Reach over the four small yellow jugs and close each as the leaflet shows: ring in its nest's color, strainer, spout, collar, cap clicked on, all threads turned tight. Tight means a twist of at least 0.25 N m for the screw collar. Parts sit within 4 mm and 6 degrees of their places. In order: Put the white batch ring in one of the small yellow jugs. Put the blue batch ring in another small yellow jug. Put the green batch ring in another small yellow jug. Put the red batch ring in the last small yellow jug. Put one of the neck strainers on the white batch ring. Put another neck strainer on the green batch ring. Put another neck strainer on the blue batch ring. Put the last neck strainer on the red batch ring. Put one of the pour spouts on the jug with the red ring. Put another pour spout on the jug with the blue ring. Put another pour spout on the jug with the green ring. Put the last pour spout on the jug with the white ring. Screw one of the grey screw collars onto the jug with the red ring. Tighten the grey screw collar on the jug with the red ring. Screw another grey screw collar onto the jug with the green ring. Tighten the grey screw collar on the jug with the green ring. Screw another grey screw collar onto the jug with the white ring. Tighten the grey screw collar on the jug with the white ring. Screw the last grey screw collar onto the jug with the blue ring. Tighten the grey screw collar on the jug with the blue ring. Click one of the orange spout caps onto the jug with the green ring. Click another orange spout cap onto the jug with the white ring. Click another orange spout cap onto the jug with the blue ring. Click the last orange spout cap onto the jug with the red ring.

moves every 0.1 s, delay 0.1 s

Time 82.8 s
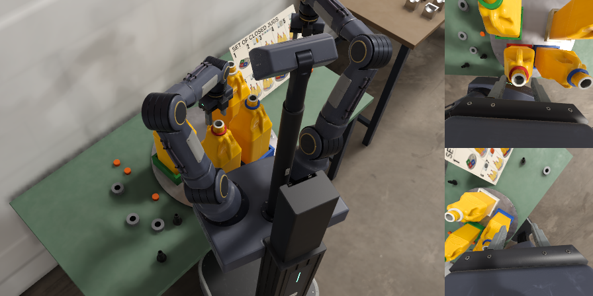C555 R576786561500600500599500489053e607724490 L497808501500600500574500568051e469722434

L472482521
L477484518
L484489513
L492494507
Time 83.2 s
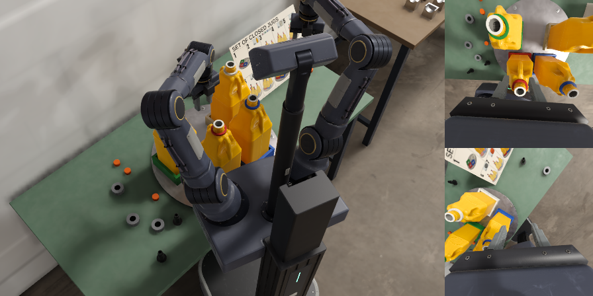C555 R575786561500600500599500489053e607724489 L486801510500600500574500568042e468723437

hold
hold
hold
hold
hold
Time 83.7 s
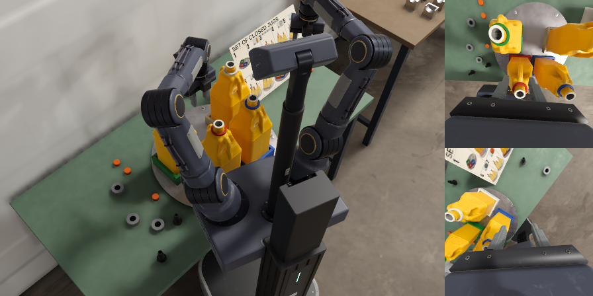C555 R576786561500600500599500489053e607724489 L485801511500600500574500568042e468723437

B500497504
B499492512
B499485523
B499480532
B498474541
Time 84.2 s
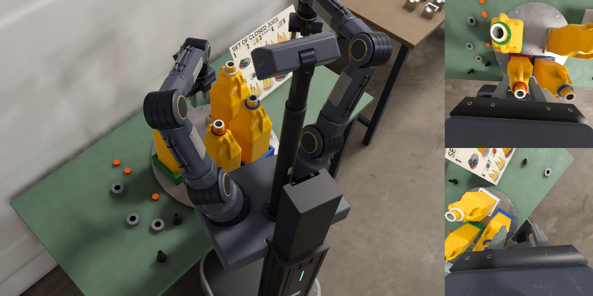C555 R574786564500600500600500493053e609724495 L486801510500600500571500571042e473723435

B498468550
B498463557
B498459563
B498454571
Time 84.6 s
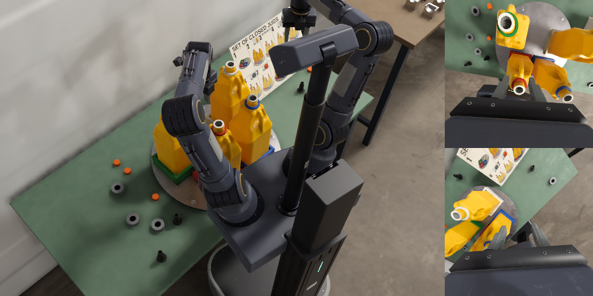C555 R567786572500600500600500508053e612724510 L488801506500600500559500580042e488723429

B499452575
B499449580
B499447582
B498446584
